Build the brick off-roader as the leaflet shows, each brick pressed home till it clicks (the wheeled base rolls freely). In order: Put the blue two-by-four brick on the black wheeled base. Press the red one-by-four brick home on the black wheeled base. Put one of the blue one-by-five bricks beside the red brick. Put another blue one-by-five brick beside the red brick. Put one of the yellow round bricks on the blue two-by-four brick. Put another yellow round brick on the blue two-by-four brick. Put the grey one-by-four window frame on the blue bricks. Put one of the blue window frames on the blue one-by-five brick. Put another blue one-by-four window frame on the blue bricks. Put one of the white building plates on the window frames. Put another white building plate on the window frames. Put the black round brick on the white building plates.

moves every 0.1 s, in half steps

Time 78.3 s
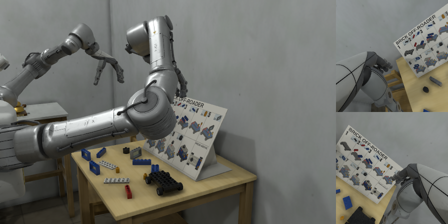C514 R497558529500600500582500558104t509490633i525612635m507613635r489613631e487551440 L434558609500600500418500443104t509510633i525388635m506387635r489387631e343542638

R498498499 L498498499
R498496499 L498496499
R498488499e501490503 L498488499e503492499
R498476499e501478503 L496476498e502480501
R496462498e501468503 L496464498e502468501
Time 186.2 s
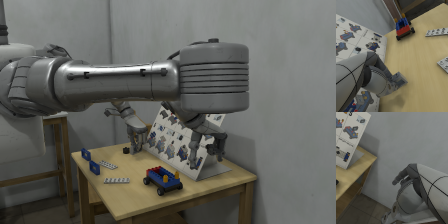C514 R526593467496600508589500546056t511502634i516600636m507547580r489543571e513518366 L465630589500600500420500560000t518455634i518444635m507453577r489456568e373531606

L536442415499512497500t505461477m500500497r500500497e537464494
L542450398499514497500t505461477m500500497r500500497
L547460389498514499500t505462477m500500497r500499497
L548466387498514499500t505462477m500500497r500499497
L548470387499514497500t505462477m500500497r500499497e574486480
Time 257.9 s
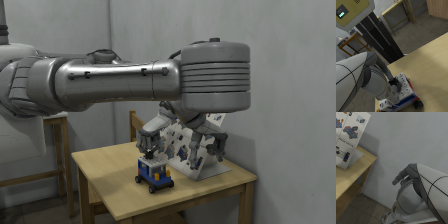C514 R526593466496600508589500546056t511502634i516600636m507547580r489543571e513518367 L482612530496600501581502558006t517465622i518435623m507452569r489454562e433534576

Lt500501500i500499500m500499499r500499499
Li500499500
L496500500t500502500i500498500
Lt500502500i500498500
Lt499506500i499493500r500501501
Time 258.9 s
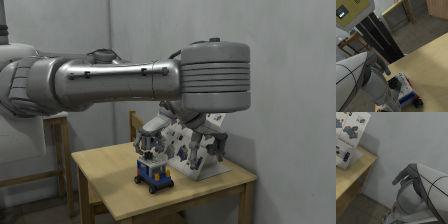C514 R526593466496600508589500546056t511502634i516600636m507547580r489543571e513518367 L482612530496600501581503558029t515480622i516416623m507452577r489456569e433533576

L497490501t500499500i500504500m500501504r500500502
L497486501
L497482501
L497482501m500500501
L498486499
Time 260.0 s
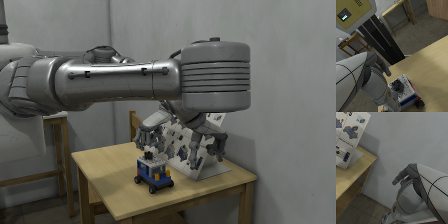C514 R526593466496600508589500546056t511502634i516600636m507547580r489543571e513518367 L482607530496600501581503559027t515479622i517419623m507453580r489456571e433530576

L497458501500476500500
L493434501500462500500e473460526
L489420499501450498500e461448536
L488408498501442498500e450438539
L485404499501438498500e441432539
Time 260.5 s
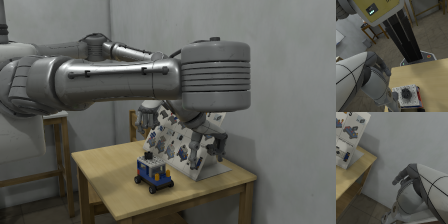C514 R526593466496600508589500546056t511502634i516600636m507547580r489543571e513517367 L481591530497600501555501583028t515480622i517419623m507453580r489456571e424519584

L480402499501436498500e432432539
L477402497499434497500e424430537
L472404497499436497500e421428531
L470406498499436497500e418426523
L469412495499440497500e417428515
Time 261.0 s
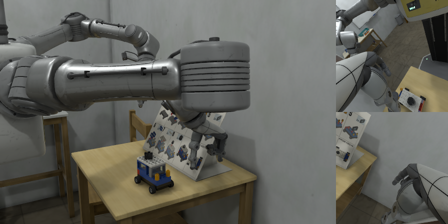C514 R526593466496600508589500546056t511502634i516600636m507547580r489543571e513518367 L475564529499600501495499600028t515480622i517419623m507453580r489456571e404498593

L469422495499446497500e424434507
L471440496499456497500e437450503
L477460497498470499500e454464501
L485480499498484499500e479482498
Le494496499
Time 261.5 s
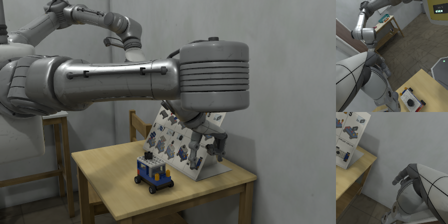C514 R526593466496600508589500546056t511502634i516600636m507547580r489543571e513518367 L469552528500600500466500594028t515480622i517419623m507453580r489456571e389485594

hold
hold
hold
hold
hold
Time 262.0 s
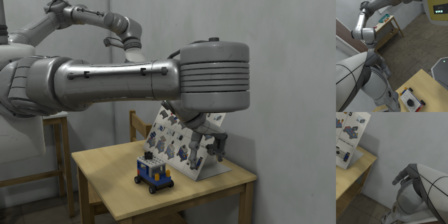C514 R526593466496600508589500546056t511502634i516600636m507547580r489543571e513518367 L469552528500600500466500594028t515480622i517419623m507453580r489456571e388486594

hold
hold
hold
hold
hold
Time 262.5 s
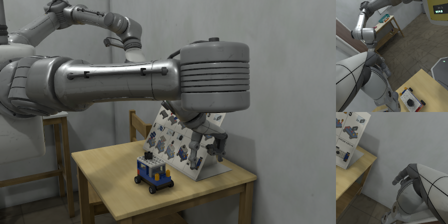C514 R526593466496600508589500546056t511502634i516600636m507547580r489543571e513518367 L469553528500600500466500594028t515480622i517419623m507453580r489456571e388486594

done
